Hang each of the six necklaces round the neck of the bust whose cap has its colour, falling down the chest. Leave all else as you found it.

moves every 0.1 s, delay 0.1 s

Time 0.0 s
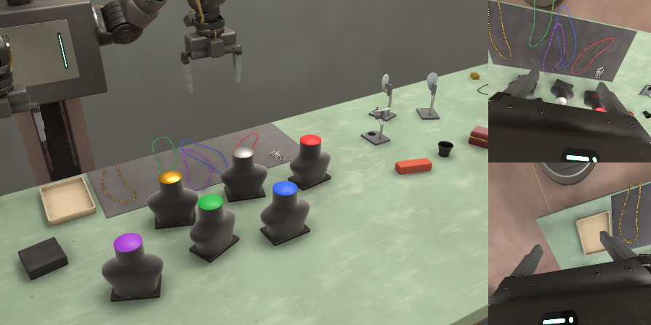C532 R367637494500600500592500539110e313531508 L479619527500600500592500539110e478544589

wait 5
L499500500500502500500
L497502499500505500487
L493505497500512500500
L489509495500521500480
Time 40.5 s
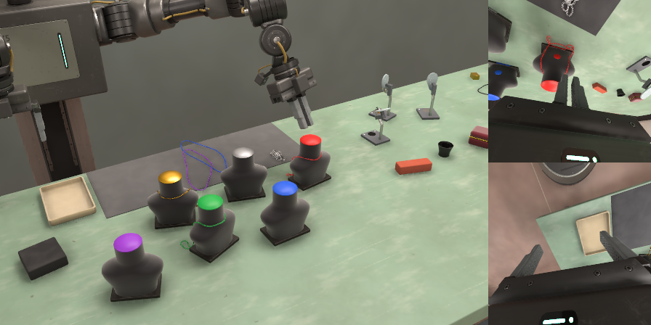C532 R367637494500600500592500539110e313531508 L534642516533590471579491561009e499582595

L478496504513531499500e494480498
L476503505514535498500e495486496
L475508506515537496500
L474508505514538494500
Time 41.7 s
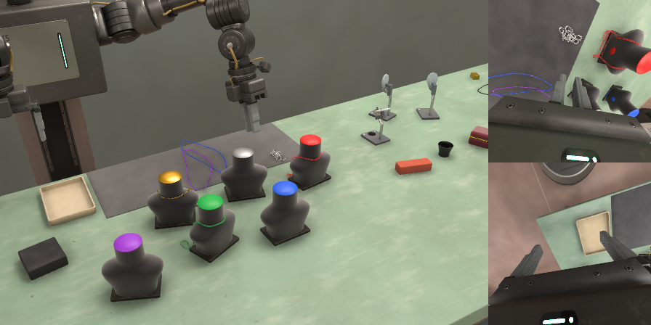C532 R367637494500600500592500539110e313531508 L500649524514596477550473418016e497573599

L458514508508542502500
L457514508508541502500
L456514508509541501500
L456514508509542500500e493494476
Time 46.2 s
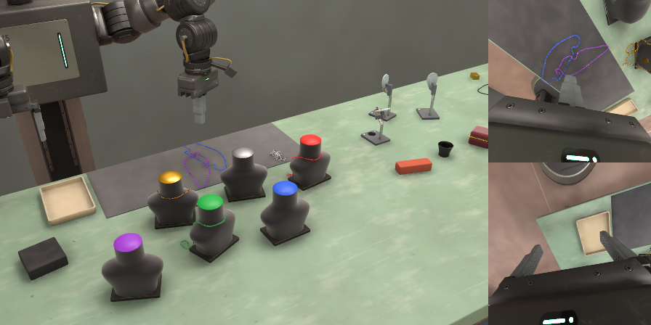C532 R367637494500600500592500539110e313530508 L470642528495599491455490411000e492564591

L513473497495481502500e499492516
L509481498496486501500e498492511
L506489499498492500500e497492506
L503494499499497500500e496492503
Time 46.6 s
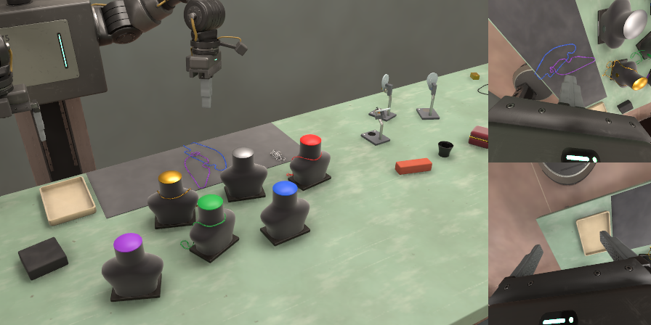C532 R367637494500600500592500539110e313531508 L474632527496599483478483404000e491560598

L501498499500499500500
hold
L499500500
hold
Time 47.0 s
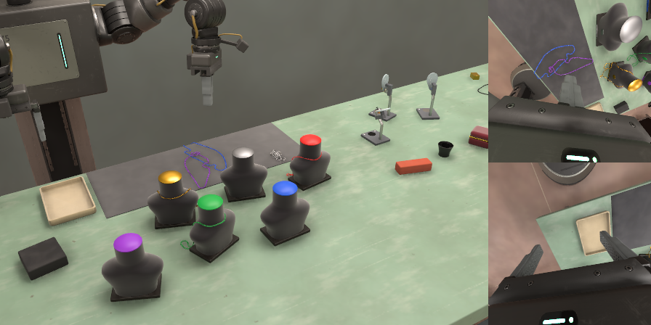C532 R367637494500600500592500539110e313531508 L475631527496599483480483404000e490558598

hold
hold
hold
L499501500500501500500
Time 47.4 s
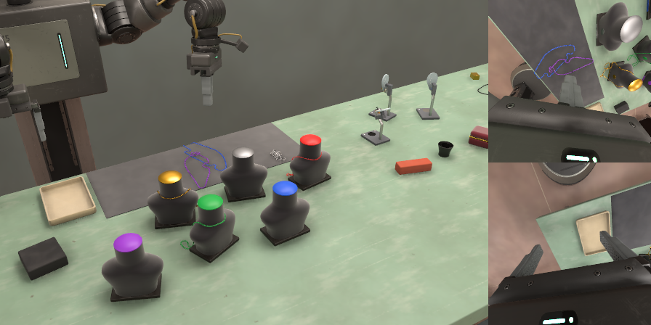C532 R367637494500600500592500539110e313531508 L475631527497598483480483404000e490558598

L499503499500503500510
L497507498501508499509
L494513496501515498518
L489521493502523496500
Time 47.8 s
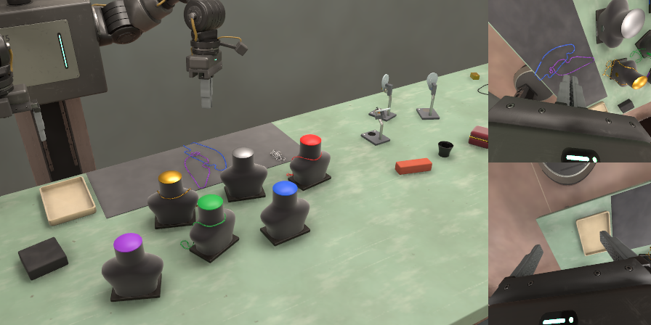C532 R367637494500600500592500539110e313531508 L474633526496599484472484405008e490558597

L485529491503530496513
L481537488505535496500e494505466
L479541487505536496500e491507460
L479541487506533496500e491512459
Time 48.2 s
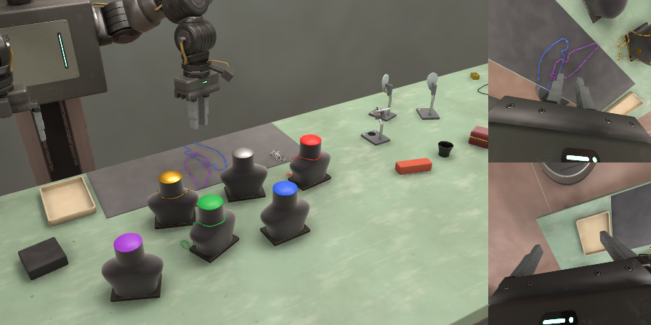C532 R367637494500600500592500539110e313531508 L467646522496600491434491425023e489561587

L481538488505529497500e493520461
L485530490504523498500e493518468
L489521493503516498500
L494512497502509498500
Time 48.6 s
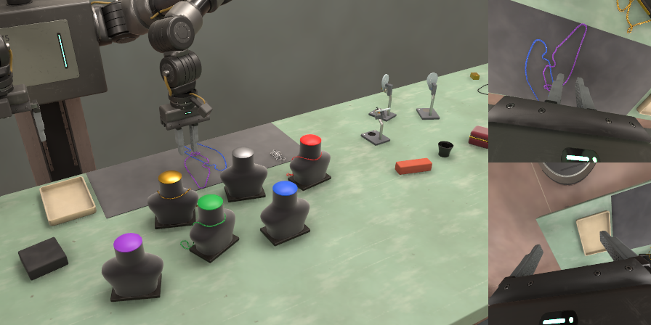C532 R367637494500600500592500539110e313530508 L460660518499600499411498455023e485567572

L497505499500504499500
L499502500
hold
L500500500500500500500
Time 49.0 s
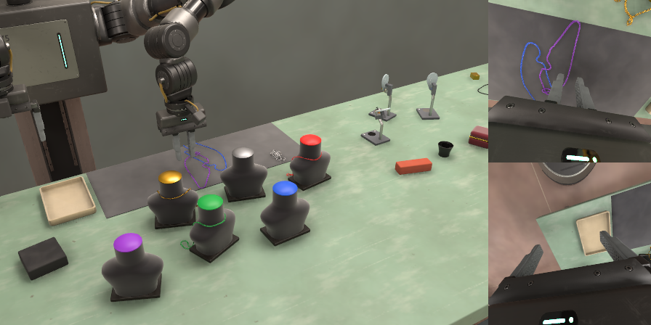C532 R367637494500600500592500539110e313531508 L459662517500600500408500460023e483568568

hold
hold
hold
L500502500
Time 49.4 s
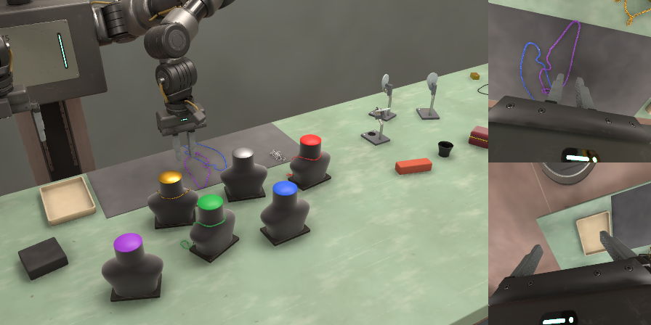C532 R367637494500600500592500539110e313531508 L459662517500600500408500460023e483568568

L501505499
L502512497
L503517495
L502519495
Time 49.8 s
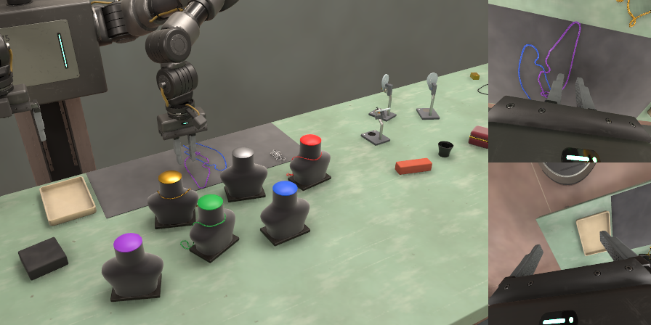C532 R367637494500600500592500539110e313531508 L459665516500600500408500460023e483570567

L502518496e503517494
L501512498e504515497
L500507500500500500500e503510499
Le502506500
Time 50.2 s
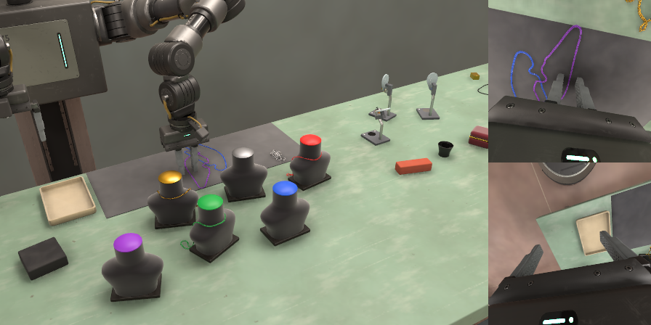C532 R367637494500600500592500539110e313530508 L460672515500600500408500460023e484576565

hold
L500501500
L500501500500500500477
hold
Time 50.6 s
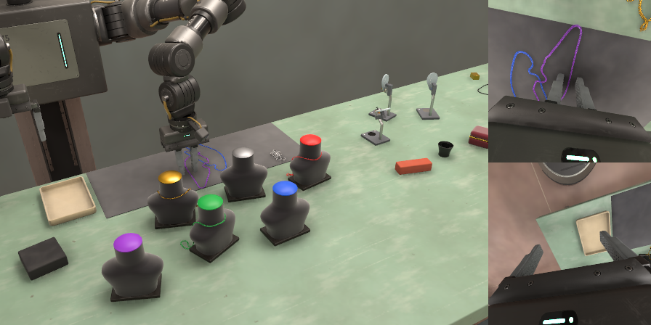C532 R367637494500600500592500539110e313531508 L460672515500600500408500460023e485577565

hold
hold
hold
hold
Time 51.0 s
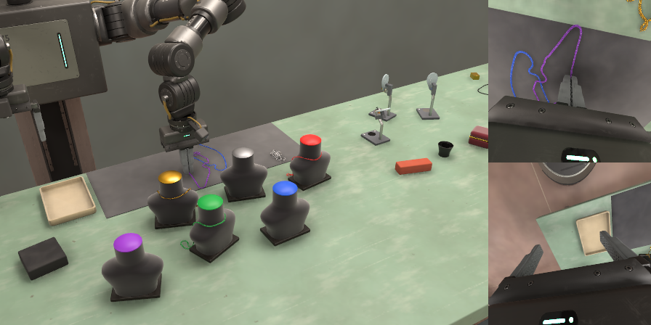C532 R367637494500600500592500539110e313531508 L460672515500600500408500460001e485577565

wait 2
L500500500
L500497500
L499491499499499500500
L498483498498498500500
L495472495495494500500
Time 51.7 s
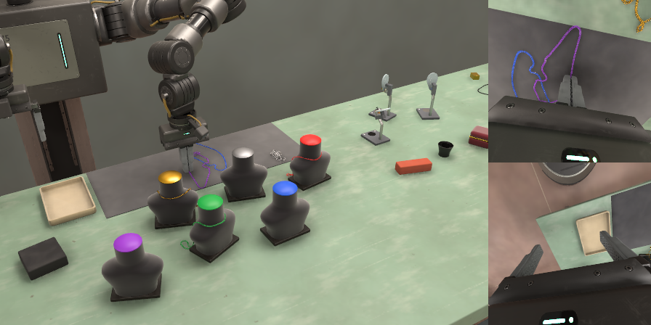C532 R367637494500600500592500539110e313531508 L460670515500600499409500460001e485576565

L491463490491490501500
L486456485487486501500
L483453482485484501500e498477515
L480452478483482502500e495476512
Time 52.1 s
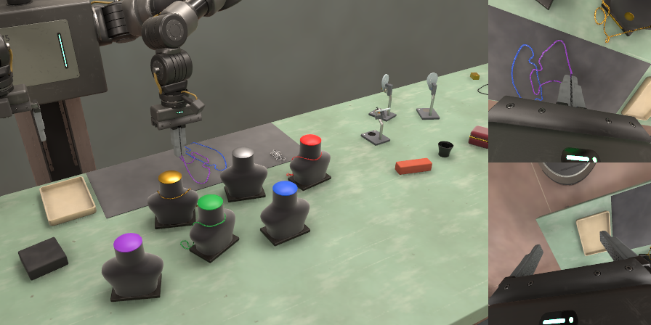C532 R367637494500600500592500539110e313531508 L456654510500599485416492447001e486570570

L477453475482481503500
L475459473482482504500
L473464469482483505500
L469473465482483506500
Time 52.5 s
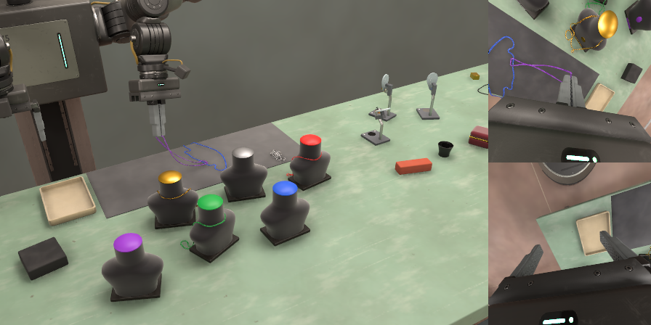C532 R367637494500600500592500539110e313531508 L446636500502592461433473431001e483562573

L467481462482483507500
L470491460482485508500e484500475
L477495458482486509500
L489499457483487509500
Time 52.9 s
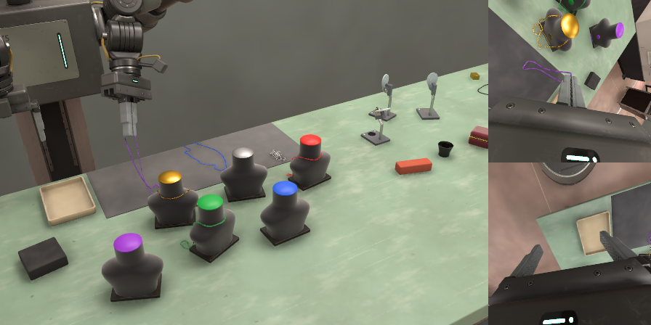C532 R367637494500600500592500539110e313531508 L433629485504580440453449428001e477559566

L500500457484488509500
L508501456484489510500
L514500458485490510500
L519500460488490510500e506522494
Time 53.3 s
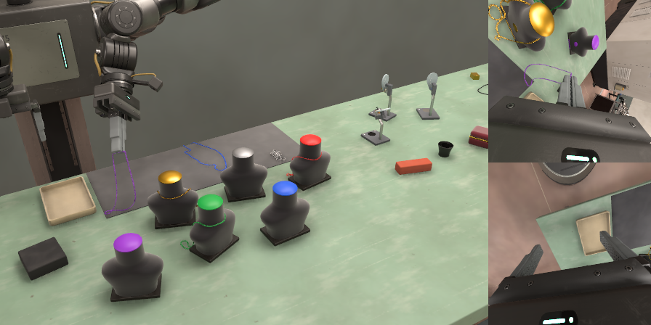C532 R367637494500600500592500539110e313531508 L432629467505566425474429435001e475566558

L521499460490490510500
L521497459493491510500
L520496458496492510500
L518494459498493509500
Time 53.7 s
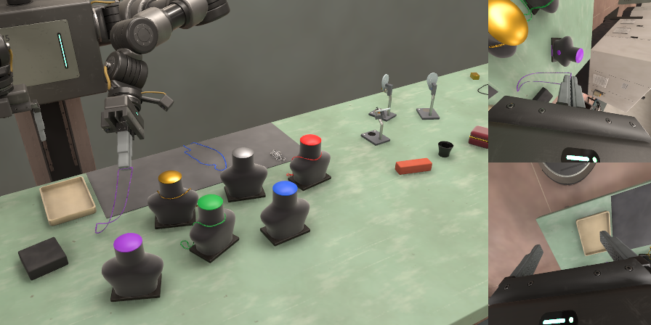C532 R367637494500600500592500539110e313531508 L440628451506558419494419442001e476575554

L514494462498495506500
L509495470499497504500e487503486
L505496477
L503497487
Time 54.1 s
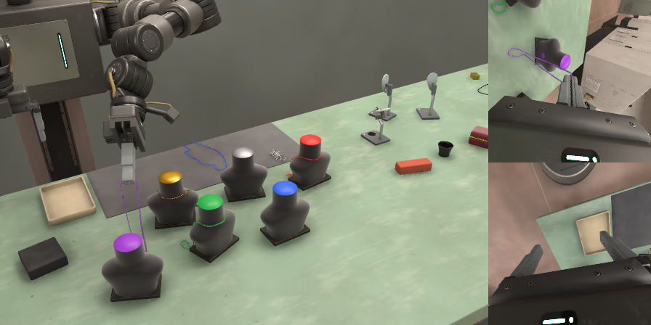C532 R367637494500600500592500539110e313531508 L444626436506558419505418442001e470578547

L503500494
hold
L501500500
hold
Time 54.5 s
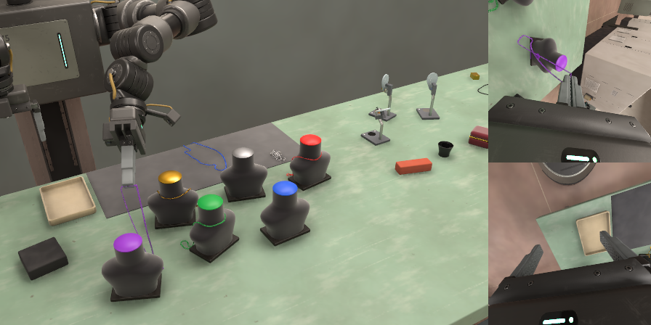C532 R367637494500600500592500539110e313531508 L444626434506558419505418443001e468578545

hold
hold
L500500500
hold
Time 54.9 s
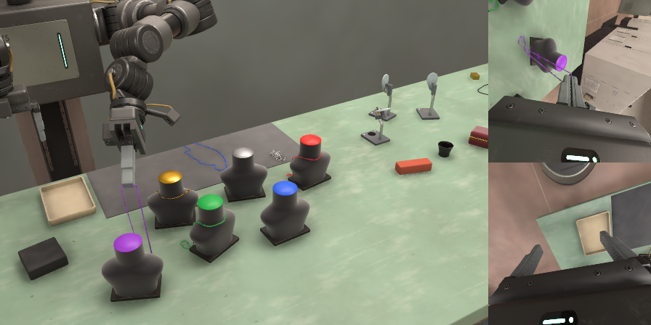C532 R367637494500600500592500539110e313531508 L444626434506558418504418443001e468578545

hold
hold
L500502499
L500505498
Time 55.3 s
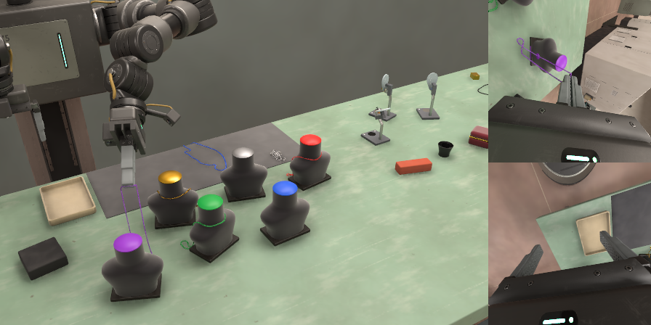C532 R367637494500600500592500539110e313531508 L444626433506558418504418443001e468578545

L500512494
L501519489
L502523482
L502522477
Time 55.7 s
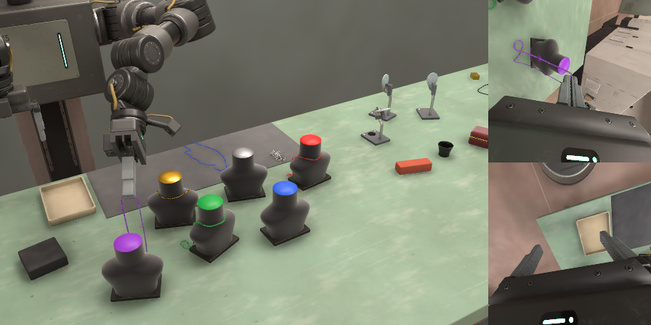C532 R367637494500600500592500539110e313531508 L445631430506558419504418442001e467582543

L502516473
L502511472
L502506471
L501504471
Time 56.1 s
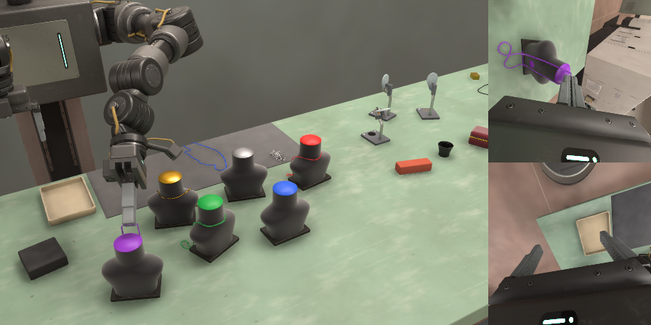C532 R367637494500600500592500539110e313530508 L445638419506558419504418442001e459588536

L501505474
L500506478
L500505485
L500503492
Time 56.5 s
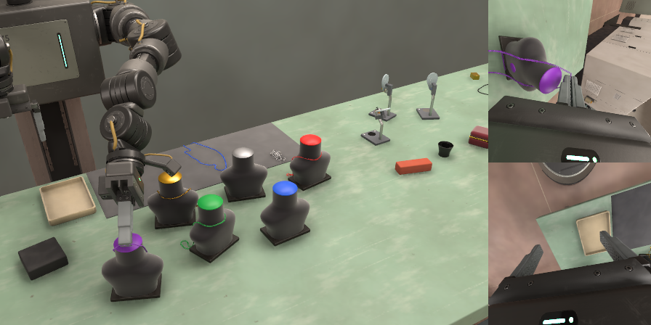C532 R367637494500600500592500539110e313531508 L445640409506558419504418442001e447593529

L501501498
hold
hold
hold
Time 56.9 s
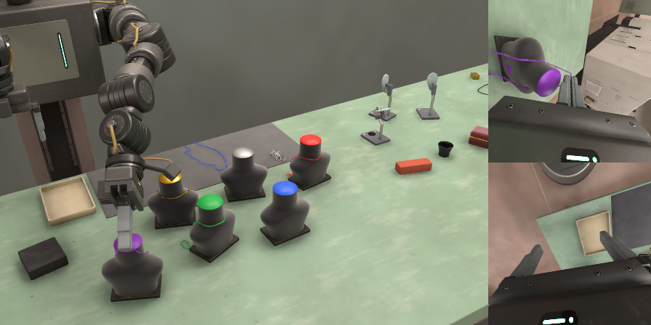C532 R367637494500600500592500539110e313531508 L445641408506558419504418442001e443595527

hold
hold
L500499500
hold
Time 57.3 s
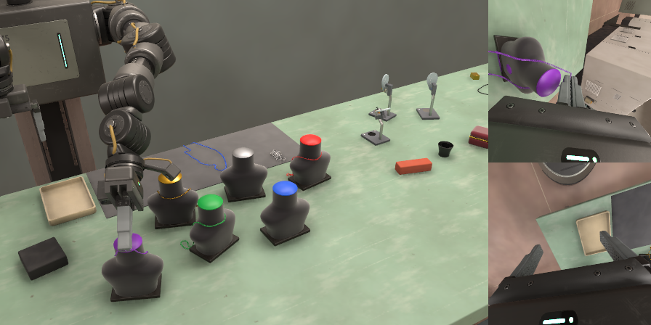C532 R367637494500600500592500539110e313531508 L445641408506558419504418443001e443595527

hold
hold
L504501500500498503500
L510503501500495506500
